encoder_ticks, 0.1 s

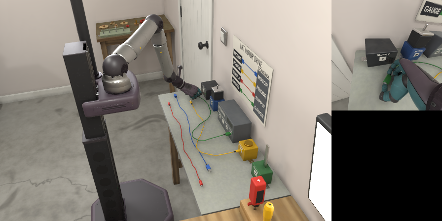R joints -48 75 -4 91 62 -34 25, 516 325 13, 25 37 -89, 83 -56 0, 20, tips 17 21 108, 17 68 107, 6 43 71, -10 40 63, -21 39 57. Torso joints 826. Base. Camera 83 -1287 1044, 12 82 -56, 98 -19 -7
1502,2904,2003,3081,2753,1666,2334,20,17,21,108,17,68,107,6,43,71,-10,40,63,-21,39,57,826,0,0,2048

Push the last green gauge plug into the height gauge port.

1558,2894,2015,3118,2498,1666,2418,5,19,38,100,20,53,101,6,43,68,-10,40,61,-20,39,55,826,0,0,2048
